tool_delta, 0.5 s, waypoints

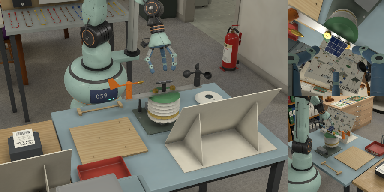R 81 711 1496, 16 90 -40, 93 -1 36, 82, tips 0 -49 147, 42 24 147, -42 24 147. Base. Camera 979, 0 49 87, 100 0 0

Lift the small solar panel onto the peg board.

R506497555500501500501t500500500i500500500m500500500 B500500500
